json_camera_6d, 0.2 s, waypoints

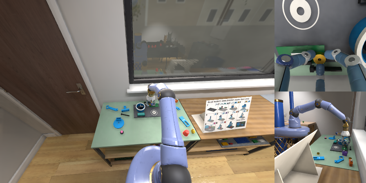R 141 141 1010, 3 72 69, -87 -32 37, 23, tips 0 -20 146, 16 9 147, -18 10 147. Base. Camera 1623, 0 -75 -66
{"arm": {"position": [0.141, 0.141, 1.010], "rotation": [-0.492, 0.615, -0.616, -0.870, -0.322, 0.373], "gripper": 0.023, "thumb": [0.000, -0.020, 0.146], "index": [0.016, 0.009, 0.147], "middle": [-0.018, 0.010, 0.147]}, "base": [0.000, 0.000, 0.000]}

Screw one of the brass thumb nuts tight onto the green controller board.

{"arm": {"position": [0.140, 0.141, 1.010], "rotation": [-0.492, 0.615, -0.616, -0.870, -0.322, 0.373], "gripper": 0.007, "thumb": [0.000, -0.016, 0.145], "index": [0.011, 0.006, 0.144], "middle": [-0.012, 0.007, 0.144]}, "base": [0.000, 0.000, 0.000]}
